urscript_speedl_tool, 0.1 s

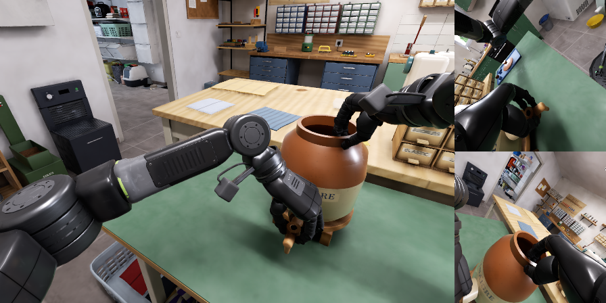R 228 206 391, -5 94 34, -13 -35 93, 3, tips 14 40 123, 23 58 126, 7 58 126, -10 43 56, -22 42 51. L 126 361 305, 8 99 15, -87 -1 50, 16, tips 19 -31 124, 26 -61 125, 3 -62 124, -11 -43 56, -22 -41 51. Base. Camera 467, -1 50 86, 100 1 0

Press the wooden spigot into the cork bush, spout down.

speedl(in_tool([-0.002, 0.008, -0.009, 0.00, 0.00, 0.00]), a=5) # right
rq_move(255) # right
set_thumb([0.000, 0.000, 0.000]) # right
set_index([0.000, 0.000, 0.000]) # right
set_middle([0.000, 0.000, 0.000]) # right
set_ring([0.000, 0.000, 0.000]) # right
set_little([0.000, 0.000, 0.000]) # right
speedl(in_tool([0.000, 0.000, 0.000, 0.00, 0.00, 0.00]), a=5) # left
rq_move(253) # left
set_thumb([0.000, 0.000, 0.000]) # left
set_index([0.000, 0.000, 0.000]) # left
set_middle([0.000, 0.000, 0.000]) # left
set_ring([0.000, 0.000, 0.000]) # left
set_little([0.000, 0.000, 0.000]) # left
set_base([0.000, 0.000, 0.00])
